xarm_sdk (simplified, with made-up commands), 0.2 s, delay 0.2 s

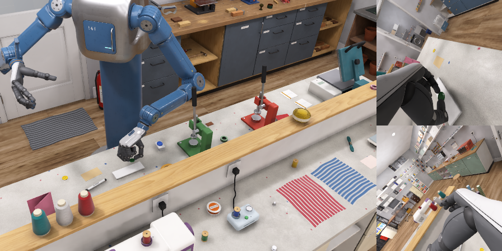R 685 -77 519, 9 96 -26, 98 -14 -17, 136, tips 21 -16 175, 30 148 177, 6 149 178, -18 150 173, -40 147 146. L 560 293 48, 30 21 -93, -57 82 0, 10, tips 25 -43 155, 25 -86 157, 9 -62 96, -15 -58 85, -31 -58 77. Camera 2002 789 1486, -78 -11 -61, -19 98 7
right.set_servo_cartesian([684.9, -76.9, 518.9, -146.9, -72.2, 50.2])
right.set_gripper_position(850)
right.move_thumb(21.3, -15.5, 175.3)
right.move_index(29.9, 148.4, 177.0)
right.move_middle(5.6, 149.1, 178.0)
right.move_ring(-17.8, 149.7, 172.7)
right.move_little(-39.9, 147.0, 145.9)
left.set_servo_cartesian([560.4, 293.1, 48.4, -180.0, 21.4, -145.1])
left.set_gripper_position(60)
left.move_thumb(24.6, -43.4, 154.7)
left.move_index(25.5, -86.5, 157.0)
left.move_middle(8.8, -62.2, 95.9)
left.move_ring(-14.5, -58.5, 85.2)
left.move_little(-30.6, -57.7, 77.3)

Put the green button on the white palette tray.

right.set_servo_cartesian([684.8, -76.9, 518.9, -147.0, -72.2, 50.3])
right.move_thumb(21.2, -15.5, 175.3)
left.set_servo_cartesian([571.0, 317.1, 27.8, -180.3, 21.8, -143.2])
left.set_gripper_position(32)
left.move_thumb(24.7, -46.8, 153.6)
left.move_index(25.5, -83.5, 156.0)
left.move_middle(8.8, -62.2, 96.2)
left.move_ring(-13.9, -58.9, 84.5)
left.move_little(-29.6, -57.7, 76.3)
